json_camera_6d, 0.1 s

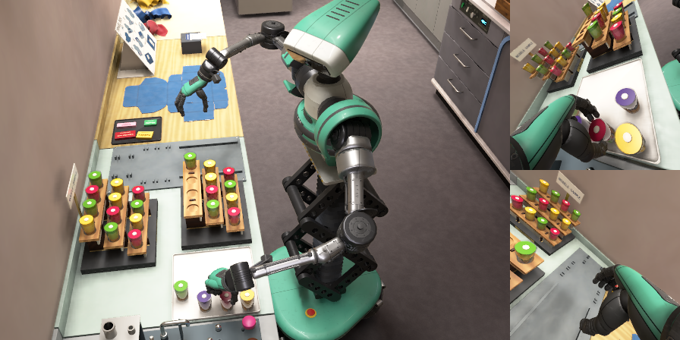R -230 -222 1935, 3 78 63, -98 15 -15, 69, tips 15 4 124, 21 89 126, 4 89 125, -13 89 122, -28 89 109. L -84 368 1520, 2 77 64, 64 48 -60, 45, tips 15 -17 124, 23 -76 126, 7 -76 125, -10 -40 66, -21 -39 60. Base. Camera 1297, -2 -77 -63
{"right": {"position": [-0.230, -0.222, 1.935], "rotation": [0.213, 0.612, -0.761, -0.977, 0.154, -0.150], "gripper": 0.069, "thumb": [0.015, 0.004, 0.124], "index": [0.021, 0.089, 0.126], "middle": [0.004, 0.089, 0.125], "ring": [-0.013, 0.089, 0.122], "little": [-0.028, 0.089, 0.109]}, "left": {"position": [-0.084, 0.368, 1.520], "rotation": [0.770, -0.421, 0.480, 0.638, 0.481, -0.602], "gripper": 0.045, "thumb": [0.015, -0.017, 0.124], "index": [0.023, -0.076, 0.126], "middle": [0.007, -0.076, 0.125], "ring": [-0.010, -0.040, 0.066], "little": [-0.021, -0.039, 0.060]}, "base": [0.000, 0.000, 0.000]}

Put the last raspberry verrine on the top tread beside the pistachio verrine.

{"right": {"position": [-0.230, -0.223, 1.935], "rotation": [0.213, 0.612, -0.762, -0.977, 0.154, -0.150], "gripper": 0.070, "thumb": [0.015, 0.004, 0.124], "index": [0.021, 0.089, 0.126], "middle": [0.004, 0.088, 0.125], "ring": [-0.012, 0.089, 0.122], "little": [-0.028, 0.091, 0.109]}, "left": {"position": [-0.084, 0.370, 1.522], "rotation": [0.770, -0.419, 0.481, 0.638, 0.480, -0.602], "gripper": 0.037, "thumb": [0.015, -0.021, 0.124], "index": [0.023, -0.072, 0.126], "middle": [0.007, -0.072, 0.125], "ring": [-0.010, -0.040, 0.066], "little": [-0.021, -0.039, 0.060]}, "base": [0.000, 0.000, 0.000]}
